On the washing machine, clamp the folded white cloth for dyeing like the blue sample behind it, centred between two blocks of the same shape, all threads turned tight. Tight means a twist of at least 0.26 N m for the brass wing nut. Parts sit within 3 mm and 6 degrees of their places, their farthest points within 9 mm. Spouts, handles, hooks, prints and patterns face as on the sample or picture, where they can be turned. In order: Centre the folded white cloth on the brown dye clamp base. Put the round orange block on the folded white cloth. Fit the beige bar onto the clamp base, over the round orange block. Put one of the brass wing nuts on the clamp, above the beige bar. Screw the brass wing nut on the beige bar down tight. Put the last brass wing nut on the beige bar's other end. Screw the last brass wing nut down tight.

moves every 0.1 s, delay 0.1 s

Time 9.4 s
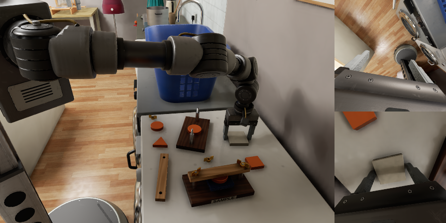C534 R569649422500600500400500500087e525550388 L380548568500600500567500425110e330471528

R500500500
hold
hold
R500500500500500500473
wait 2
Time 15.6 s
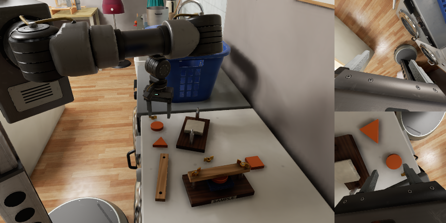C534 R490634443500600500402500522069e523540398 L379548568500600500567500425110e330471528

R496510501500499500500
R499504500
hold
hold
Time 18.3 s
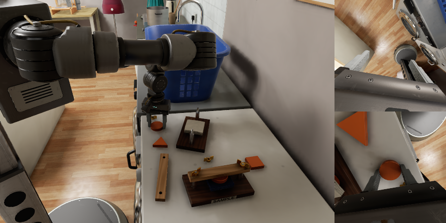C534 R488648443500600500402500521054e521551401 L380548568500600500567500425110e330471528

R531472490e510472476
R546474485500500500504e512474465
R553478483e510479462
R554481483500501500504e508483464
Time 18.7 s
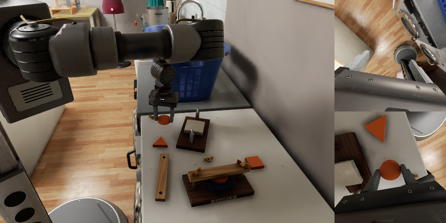C534 R499637440500600500402500521056e525541392 L379548568500600500567500425110e330471528

R551484484
R544486487
R536489489
R527491492
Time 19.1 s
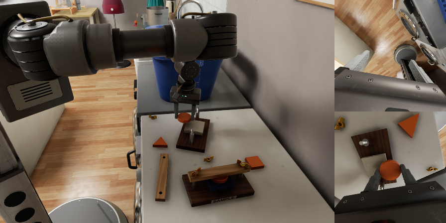C534 R519630433500600500402500522054e527535379 L380548567500600500567500425110e330471528

R520493493
R511496496
hold
hold
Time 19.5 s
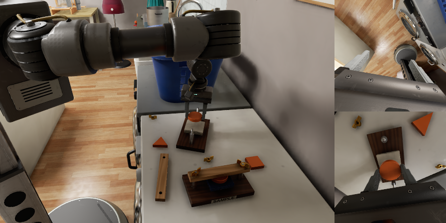C534 R528627431500600500402500522054e528534375 L380548568500600500567500425110e330471528

hold
hold
R500508500
R500517500
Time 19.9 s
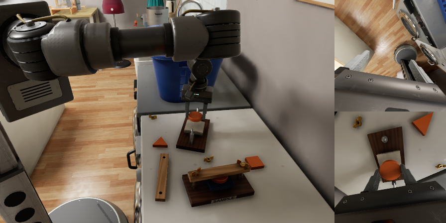C534 R527627431500600500402500522054e528534375 L380548568500600500567500425110e330471528

R500521500
R500518500
R500513500
R499508499
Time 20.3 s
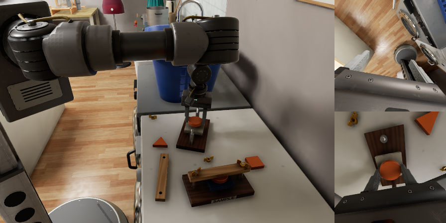C534 R528634431500600500402500522054e528538377 L380548568500600500567500425110e330471528

R500503499
hold
hold
hold
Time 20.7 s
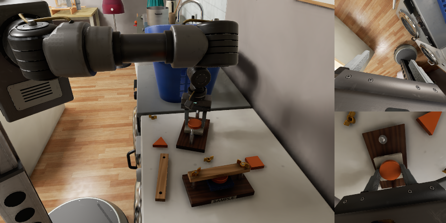C534 R527636431500600500402500522054e528539377 L380548568500600500567500425110e330471528

R500500500500500500513
hold
hold
hold
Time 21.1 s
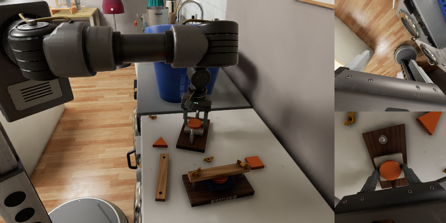C534 R527636431500600500402500522067e528539377 L380548568500600500567500425110e330471528

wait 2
R500489500
R499478499500499501476
R495465491
R488461480500498500500
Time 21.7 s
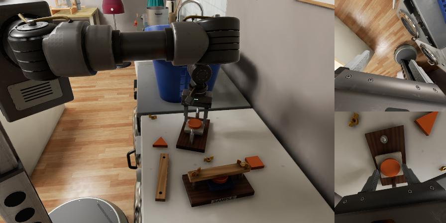C534 R527631430500600500402500521056e528537376 L380548568500600500567500425110e330471528

R480471465500497500500e499481466
R472490452499497500500e499492458
R469506445499497500500e498504454
R469513444500496500500e496509453
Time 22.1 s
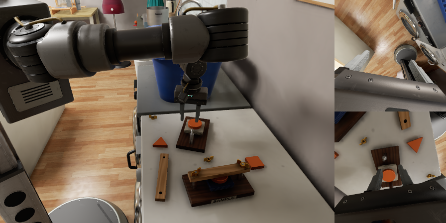C534 R519622416500600500402500518043e527530363 L379548568500600500567500425110e330471528

R468517444500496501500
R468517445500496501500
R469516447499496501500
R471516450499496500500
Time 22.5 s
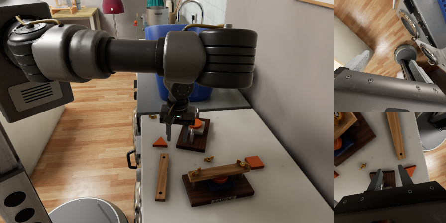C534 R505629392500600500401500512043e524537340 L380548568500600500567500425110e330471528

R475515457500497500500
R480515465500497500500
R487514477
R492513486499498501500
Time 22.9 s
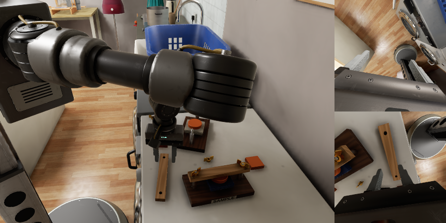C534 R497635378500600500400500508043e520541329 L380548567500600500567500425110e330471528

R496509494
R499504498500499500500
hold
hold
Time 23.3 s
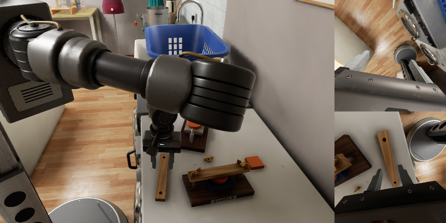C534 R495638376500600500400500506043e519543326 L380548568500600500567500425110e330471528

hold
R500507500
R499515500
R499522500e503508506
